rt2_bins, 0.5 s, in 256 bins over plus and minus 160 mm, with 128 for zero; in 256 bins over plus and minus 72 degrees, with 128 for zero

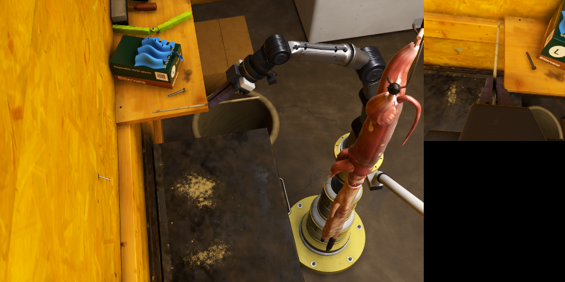R 515 17 525, 71 0 -71, 0 -100 0, 5. Camera 558 756 1516, -2 -53 -85, -99 14 -6

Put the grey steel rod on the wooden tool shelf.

0 187 85 102 128 128 128 255
